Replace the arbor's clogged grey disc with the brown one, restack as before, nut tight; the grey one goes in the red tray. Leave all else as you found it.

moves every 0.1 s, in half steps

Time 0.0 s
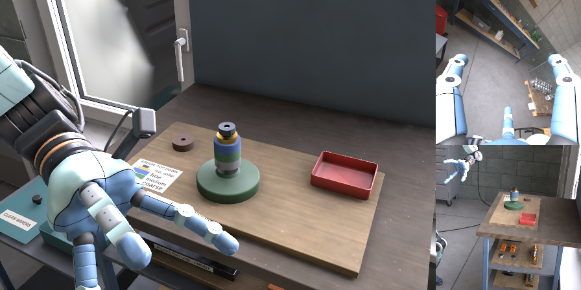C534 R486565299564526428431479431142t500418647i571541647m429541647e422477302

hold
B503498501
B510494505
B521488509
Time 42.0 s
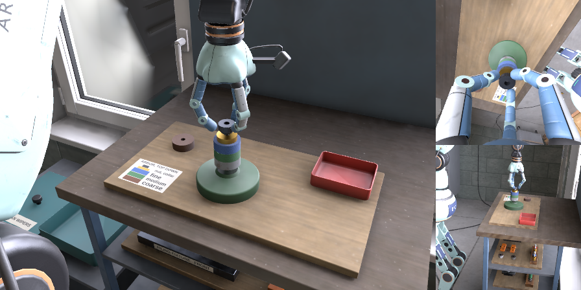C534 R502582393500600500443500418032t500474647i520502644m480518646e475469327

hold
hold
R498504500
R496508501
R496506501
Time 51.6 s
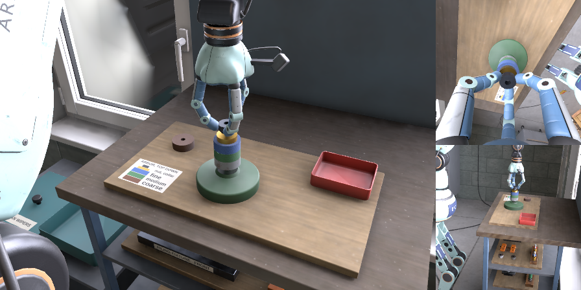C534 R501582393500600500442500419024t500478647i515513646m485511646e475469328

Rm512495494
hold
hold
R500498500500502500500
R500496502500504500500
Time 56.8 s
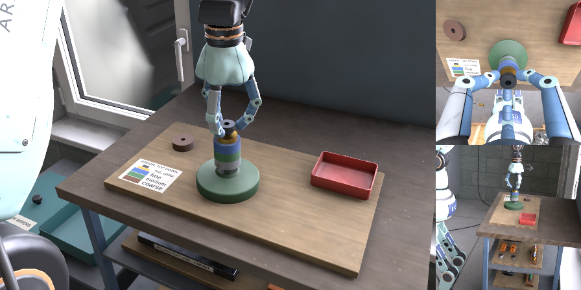C534 R502582393500600500559500419034t500474647i522511646m478510646e475470328

Rt500498500
hold
R500500500500506500500i500501500m500501500
R498502500500520500500
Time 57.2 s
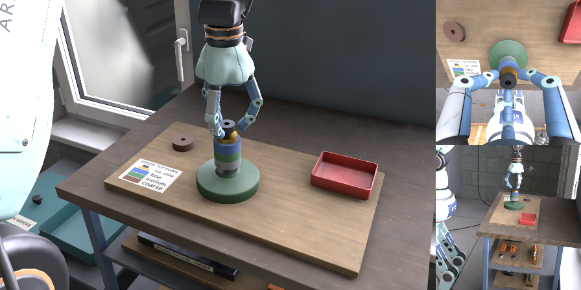C534 R502582393500600500556500417038t500473647i523513646m477513647e475470328

R498502502500530500500
R500504502500536500500
R500504500500536500500
R500504500500536500500
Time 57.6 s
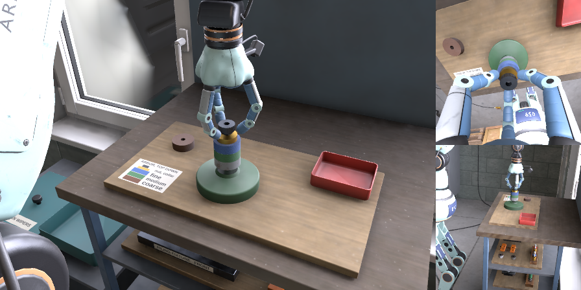C534 R502583394500600500535500406038t500473647i523513646m477513646e475470328

R500502500500530500500
R500500500500516500500
hold
hold
R500500500500500500500t500505500i496498500m504498500
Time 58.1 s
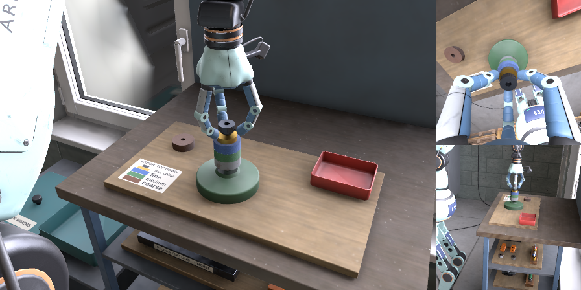C534 R502583393500600500521500402038t500473647i523513646m477513646e475470328

hold
Rt500505500i496498500m504498500
Rt500505500i496498500m504498500
Rt500501500i496497500m504498500
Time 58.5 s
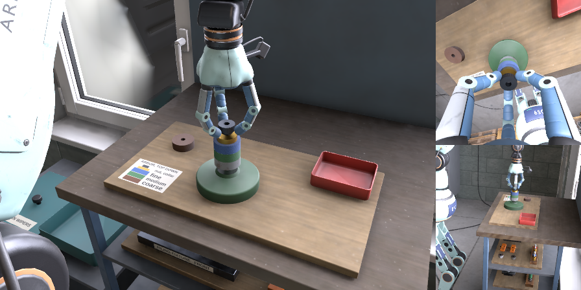C534 R502583394500600500521500402029t500478647i520512647m481511647e475470328

Ri501500500m504498500
Rt500504498i497498498m503499498
Rt500510496i490494495m508495495
Rt500512495i487492494m511494494
Rt500511496
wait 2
R500500500500454500500
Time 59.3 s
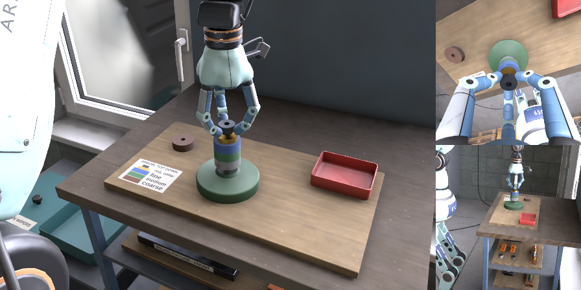C534 R502583394500600500521500402025t500480647i518511646m483510646e475470328

R500498500500408500500
R500498500500392500500i488491494m511494495
R500498500498388500500t500512495i486490493m513493494
R500498500498390500500t500513494i485489492m515492492
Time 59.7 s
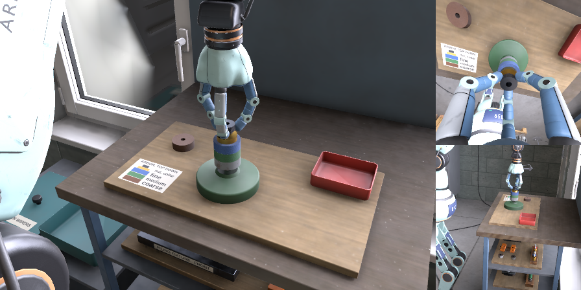C534 R502583394500600500576500435025t500480647i518512646m483510646e475470328

R500496500500390500500t500514494i484489491m516491492
R500496500500390500500t500513494
R500496500500390500500i485488491
R498496500498388500500
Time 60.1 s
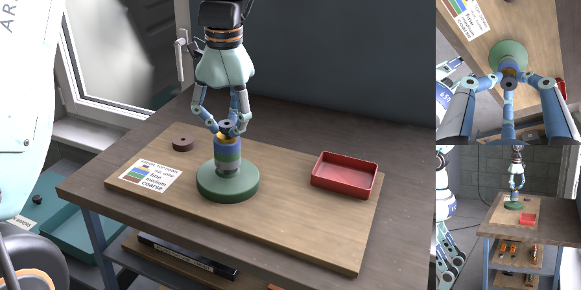C534 R502583394500600500597500523025t500480646i518512646m483510646e475470328

R498496500498390500500
R498496500500388500500
R498496500500388500500
R498494500498390500500
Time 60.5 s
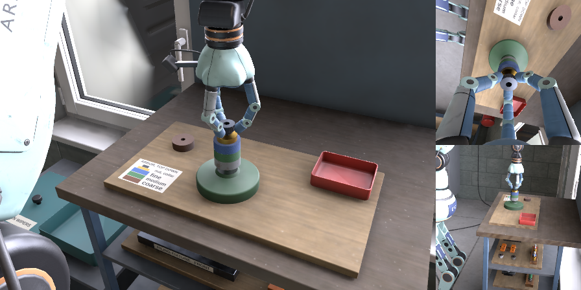C534 R502583394500600500548500588024t500480646i517512646m482510646e475470328

R498496500498390500500
R498496500500388500500m518492491
R498494500500390500500
R498494500498390500500
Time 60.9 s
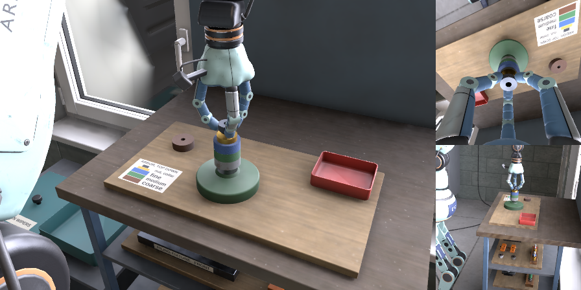C534 R502583394500600500467500594024t500480646i517511646m482510647e475470328

R498496500498388500500
R496496499500388500500
R496494497500390500500
R498494498498390500500i486488492
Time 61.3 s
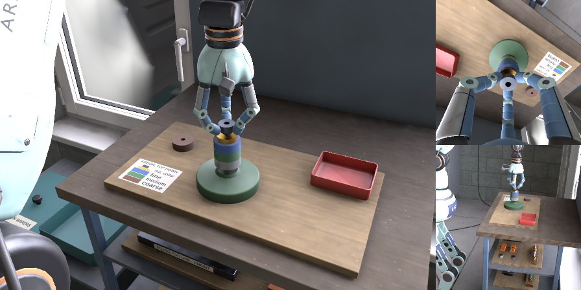C534 R502583394500600500408500539024t500480647i517511646m482509646e475470328

R498496498498388500500
R498498498498388500500
R498500498498390500500
R498500498500390500500
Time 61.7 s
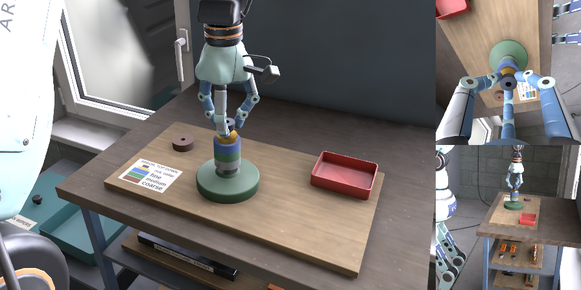C534 R502582394500600500410500457024t500480647i518510646m483510646e475470328

R498500498500396500500
R500500498500436500500
R500500500500478500500m515491492
hold
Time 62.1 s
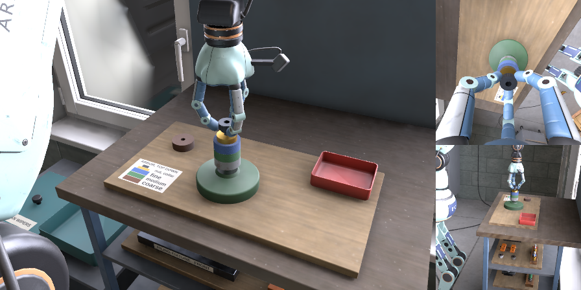C534 R502582394500600500441500419024t500480647i518510646m484510646e475469328

Rt500510496i489492495m510494495
R500496500
R500486500500508500500
R501476506500516500500i488492494
